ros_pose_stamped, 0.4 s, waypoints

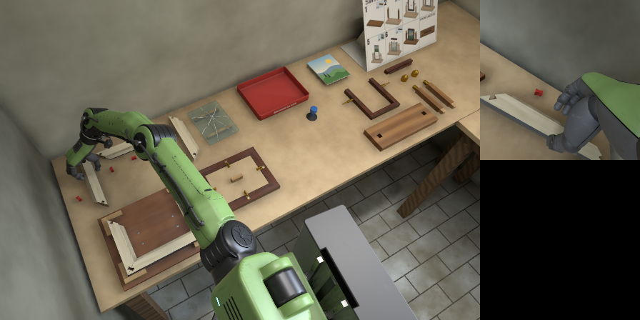R 377 -694 874, -1 7 -100, 99 11 0, 42, tips 15 19 124, 24 75 126, 7 75 125, -10 40 66. Base. Camera 156 83 1922, -22 -50 -84, -92 39 1
pose: {position: {x: 0.3775, y: -0.6940, z: 0.8744}, orientation: {x: -0.667, y: -0.744, z: -0.022, w: 0.026}}
gripper: {position: 0.0417}
thumb: {thumb_x: 0.0147, thumb_y: 0.0186, thumb_z: 0.1241}
index: {index_x: 0.0241, index_y: 0.0751, index_z: 0.1257}
middle: {middle_x: 0.0065, middle_y: 0.0754, middle_z: 0.1253}
ring: {ring_x: -0.0102, ring_y: 0.0402, ring_z: 0.0656}
base: {forward: 0.0000, left: 0.0000, turn_left: 0.000}

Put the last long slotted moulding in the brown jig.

pose: {position: {x: 0.3764, y: -0.6939, z: 0.8509}, orientation: {x: -0.668, y: -0.744, z: -0.007, w: 0.008}}
gripper: {position: 0.0405}
thumb: {thumb_x: 0.0148, thumb_y: 0.0211, thumb_z: 0.1241}
index: {index_x: 0.0241, index_y: 0.0727, index_z: 0.1257}
middle: {middle_x: 0.0065, middle_y: 0.0734, middle_z: 0.1252}
ring: {ring_x: -0.0102, ring_y: 0.0409, ring_z: 0.0650}
base: {forward: 0.0002, left: 0.0000, turn_left: 0.000}
